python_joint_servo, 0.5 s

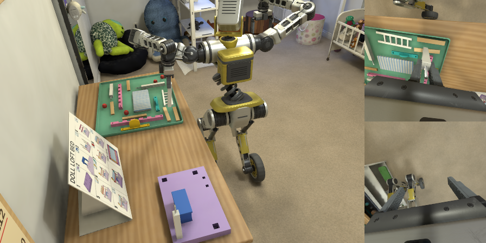R joints -5 115 27 116 -58 97 -145, 320 -338 220, 0 0 -100, 0 -100 0, 110. L joints 149 62 11 126 58 100 54, -138 384 197, 11 6 -99, -98 15 -10, 19. Torso joints 237. Base. Camera -1417 556 913, 79 -14 -60, -23 -97 -8
right.servo_j([-0.081, 2.003, 0.479, 2.026, -1.011, 1.698, -2.525])
right.gripper.move(0.110)
left.servo_j([2.606, 1.088, 0.184, 2.205, 1.006, 1.752, 0.949])
left.gripper.move(0.019)
torso.move(0.237)
base.move(0.000, 0.000, 0.000)

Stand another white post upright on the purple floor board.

left.servo_j([2.734, 1.087, 0.072, 2.186, 0.996, 1.725, 1.065])
left.gripper.move(0.010)
